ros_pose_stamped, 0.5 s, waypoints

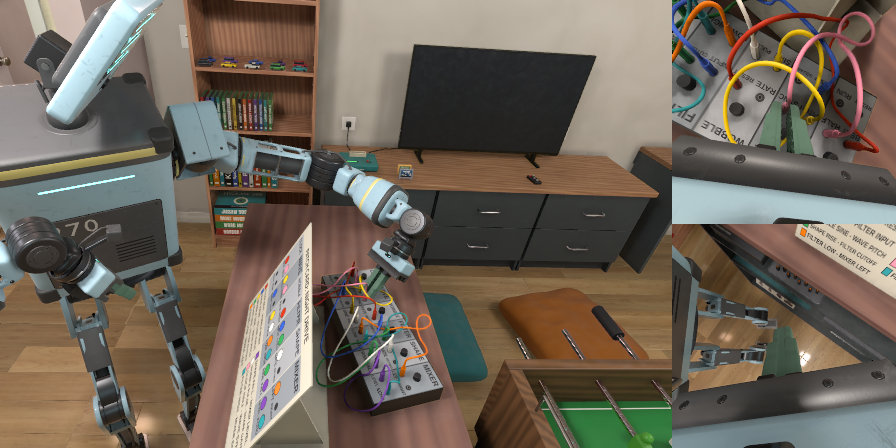R 287 7 185, -16 50 -85, 95 30 0, 0. L 429 521 69, 2 -62 -79, -100 -2 -1, 8. Base. Camera 1005 -8 781, -68 48 -55, 54 84 7
right_pose: {position: {x: 0.2867, y: 0.0071, z: 0.1847}, orientation: {x: -0.568, y: -0.776, z: -0.162, w: 0.220}}
right_gripper: {position: 0.0000}
left_pose: {position: {x: 0.4293, y: 0.5206, z: 0.0693}, orientation: {x: 0.673, y: -0.663, z: 0.235, w: 0.226}}
left_gripper: {position: 0.0083}
base: {forward: 0.0000, left: 0.0000, turn_left: 0.000}

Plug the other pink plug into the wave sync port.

right_pose: {position: {x: 0.2881, y: 0.0088, z: 0.1850}, orientation: {x: -0.568, y: -0.777, z: -0.161, w: 0.220}}
right_gripper: {position: 0.0003}
left_pose: {position: {x: 0.4293, y: 0.5227, z: 0.0578}, orientation: {x: 0.679, y: -0.667, z: 0.217, w: 0.216}}
left_gripper: {position: 0.0003}
